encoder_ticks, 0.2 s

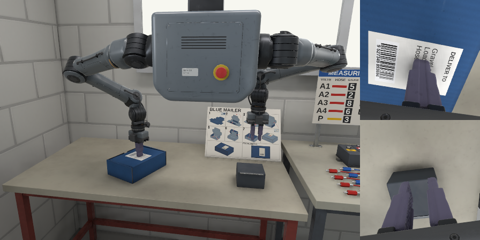R joints 85 50 -109 126 -73 -15 -20, 342 -225 192, 0 0 -100, 6 -100 0, 23. L joints 56 72 -97 119 -58 -26 -75, 284 341 91, -1 -2 -100, -42 -91 3, 0. Torso joints 571. Base. Camera -912 -72 599, 95 16 -26, 17 -99 0
3018,2622,809,3477,1218,1874,1816,23,2686,2866,943,3401,1388,1755,1195,0,571,0,0,2048

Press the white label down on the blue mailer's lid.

3018,2623,809,3477,1218,1874,1815,23,2683,2862,942,3396,1393,1754,1192,0,571,0,0,2048
